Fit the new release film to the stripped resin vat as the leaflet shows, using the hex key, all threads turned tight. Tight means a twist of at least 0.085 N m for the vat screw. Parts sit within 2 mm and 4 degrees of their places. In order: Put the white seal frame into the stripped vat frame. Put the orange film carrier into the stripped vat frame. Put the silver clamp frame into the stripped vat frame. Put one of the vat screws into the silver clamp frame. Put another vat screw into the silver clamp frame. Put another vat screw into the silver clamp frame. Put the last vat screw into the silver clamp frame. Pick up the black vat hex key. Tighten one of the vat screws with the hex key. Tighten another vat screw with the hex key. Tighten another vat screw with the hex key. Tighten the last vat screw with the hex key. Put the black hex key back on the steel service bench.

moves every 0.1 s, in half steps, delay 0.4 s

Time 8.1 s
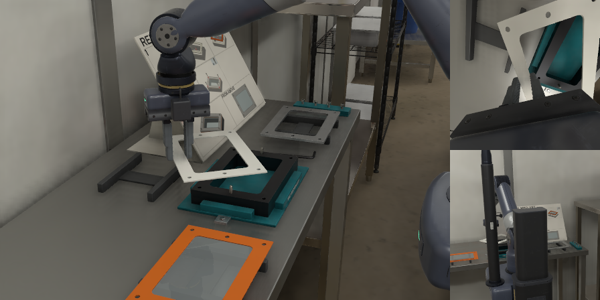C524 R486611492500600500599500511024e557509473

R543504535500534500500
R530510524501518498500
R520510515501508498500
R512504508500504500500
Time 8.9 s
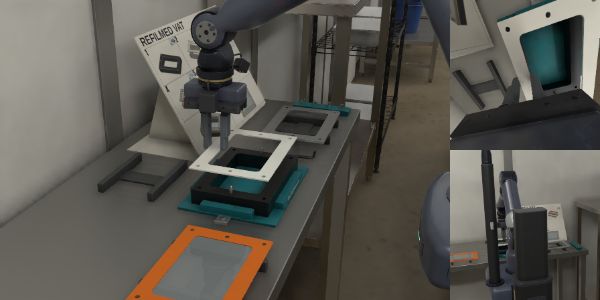C524 R500613504500600500593500463024e564504478

R502514501
R500530500501500498500
R500532500
R500522500
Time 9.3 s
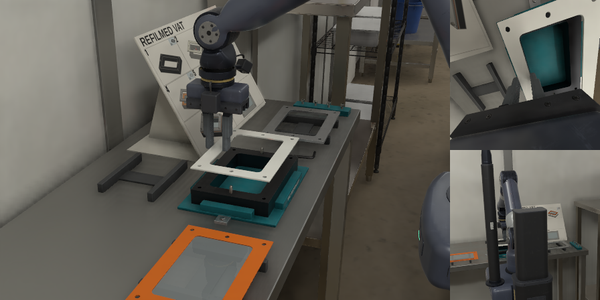C524 R500613504500600500593500463024e564504478

R502516501
R502512501
R502514501
R502516501
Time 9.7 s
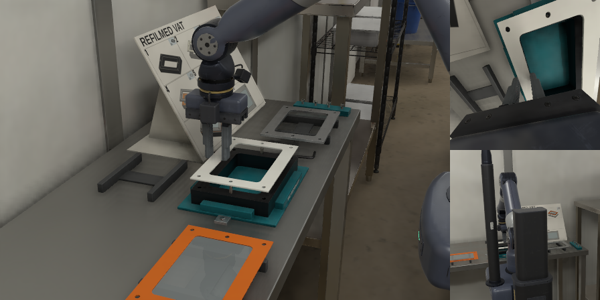C524 R500619504501600500593499463024e561507479

R503510499
hold
hold
R502498501
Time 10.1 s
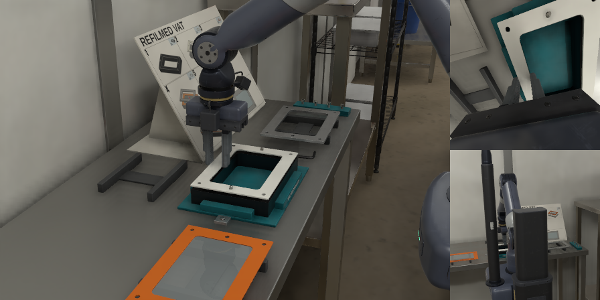C524 R500623504501600500593499463024e560508480

R502500501500500500512
hold
R502498501
hold
R502494501
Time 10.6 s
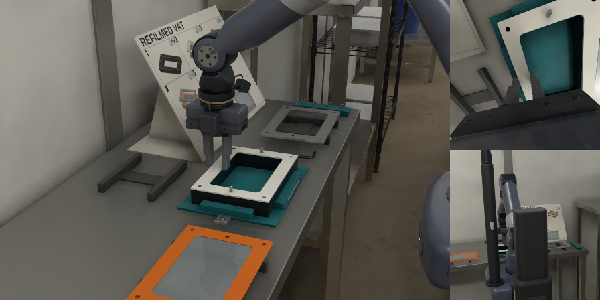C524 R500624504501600500593499463032e560508480

R502480501
R502462501
R503446499
R503438499
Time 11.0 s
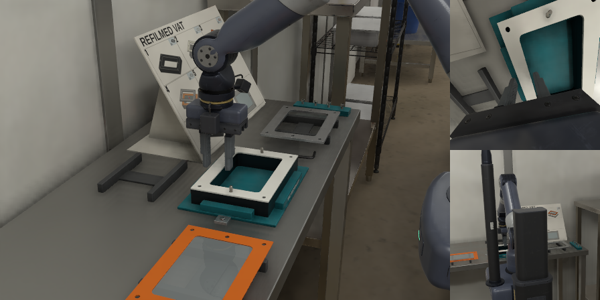C524 R500623504501600500593499463036e560508480

R504444499
R504458501
R502478501
hold
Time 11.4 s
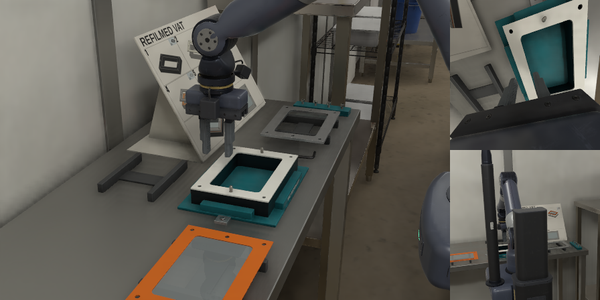C524 R500611504501600500593500463036e564504478

hold
hold
hold
B500499500
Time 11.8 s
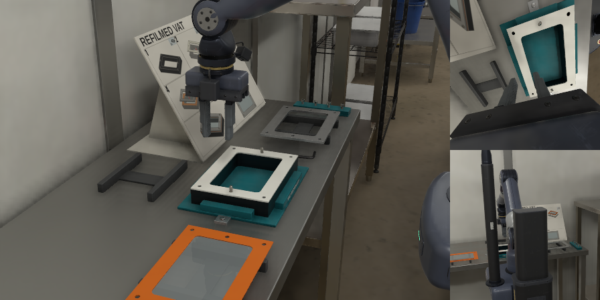C524 R500607504501600500593499463036e567502477

B499493500
B497480500
B496466500
B495455501
B493447501
B492442501
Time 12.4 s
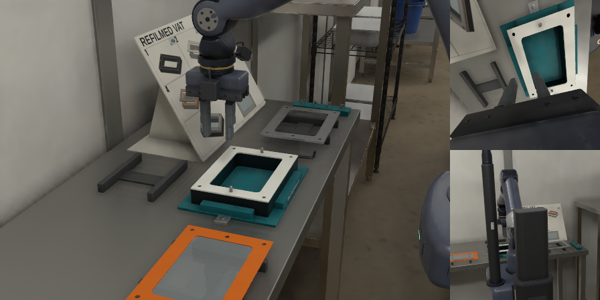C524 R502607507501600500593499463036e568502481

B493441500
B493442500
B493448501
B494458501
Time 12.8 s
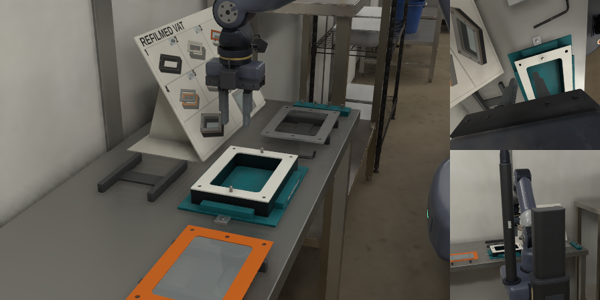C524 R514607530501600500593499464036e579502500

B496469500
B498482500
hold
hold
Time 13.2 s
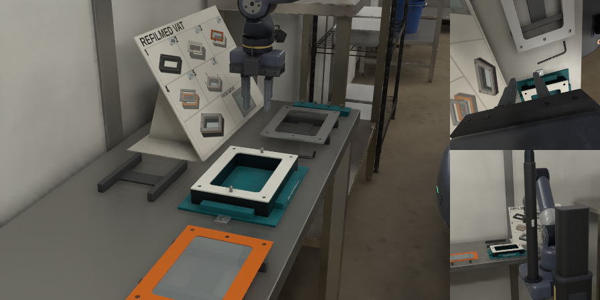C524 R524607549501600500593499464036e590502520

hold
hold
hold
R504496468507486498480
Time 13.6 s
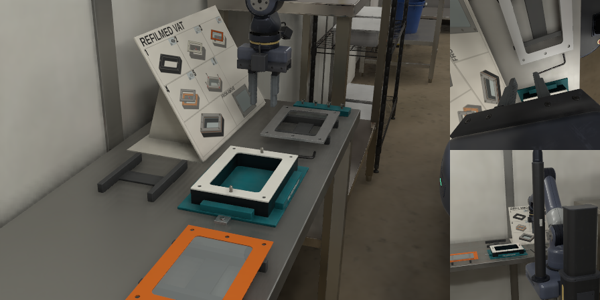C524 R525607551501600500593499464036e592502525

R505494432516472495500
R506492405524458491500
R506492392529448488500
R505494388534440486500
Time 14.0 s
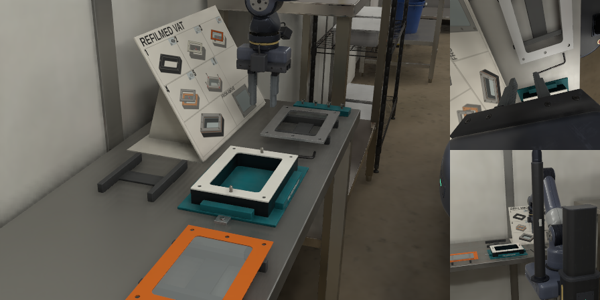C524 R525607548501600502595499468035e592501523

R503496387538434485500
R502500389538430485500
R500502391541426484500
R498502390544422483500
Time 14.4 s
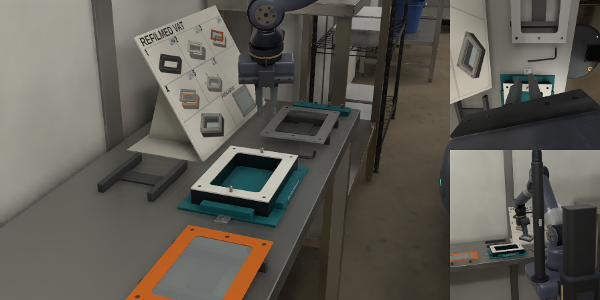C524 R526606523504596529599492511016e592499507

R498502390544422483500
R497504387543422485500
R495504387544422483500
R493504386544422483500
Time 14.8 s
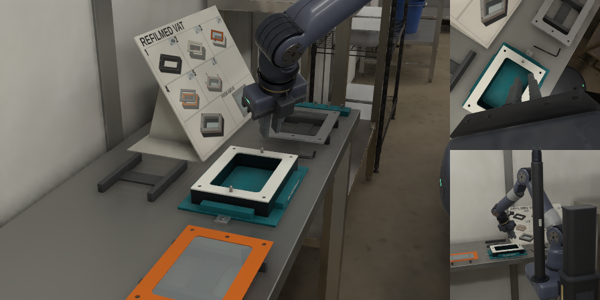C524 R525606501494584554581473552016e591501488

R492504384544422483500
R493506380543422485500
R494510376541424484500
R496512377538428485500
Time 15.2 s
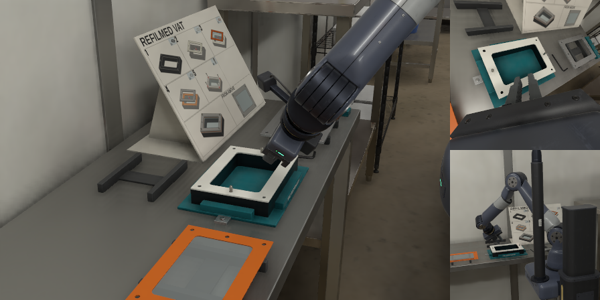C524 R524607476466566567535443574016e593507470

R495514374538430485500
R497518375534436486500
R498524377532442487500
R496528389526452492500
